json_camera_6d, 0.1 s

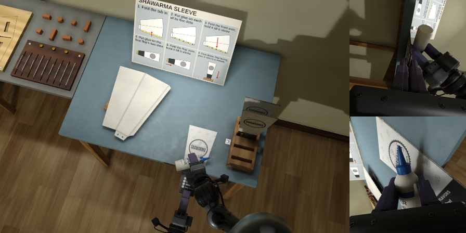R 71 174 1300, -17 -42 89, 17 88 45, 39. L 46 298 1285, 27 -90 33, -1 -35 -94, 8. Base. Camera 2091, 0 -35 -94
{"right": {"position": [0.071, 0.174, 1.300], "rotation": [0.970, -0.229, 0.081, 0.170, 0.878, 0.447], "gripper": 0.039}, "left": {"position": [0.046, 0.298, 1.285], "rotation": [-0.962, -0.254, 0.100, -0.006, -0.347, -0.938], "gripper": 0.008}, "base": [0.000, 0.000, 0.000]}

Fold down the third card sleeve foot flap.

{"right": {"position": [0.071, 0.176, 1.303], "rotation": [0.970, -0.228, 0.081, 0.170, 0.881, 0.442], "gripper": 0.001}, "left": {"position": [0.046, 0.298, 1.285], "rotation": [-0.962, -0.254, 0.100, -0.006, -0.349, -0.937], "gripper": 0.000}, "base": [0.000, 0.000, 0.000]}
